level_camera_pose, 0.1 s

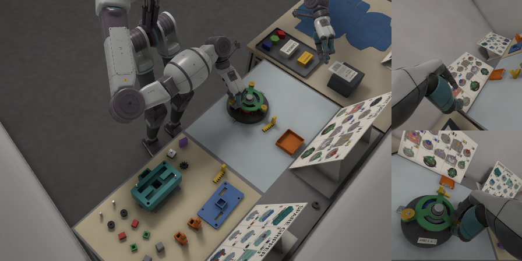R 200 1321 1046, 2 100 -1, 51 -2 -86, 14, tips 23 40 152, 33 69 153, 10 79 154. L 581 1202 1186, 16 83 -53, -11 55 83, 18, tips 22 -31 153, 23 -85 155, 9 -54 92. Base. Camera 2249, 2 83 56, 100 -3 0
R550830511502600499551498414014t500500500i500500500m500500500 L645800546516583447489555583018t500500500i500500500m500500500 B500500500

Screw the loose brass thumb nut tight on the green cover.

R549831511501600499550499413001t500502500m500498500 L645800546517583447489555583019i500499500
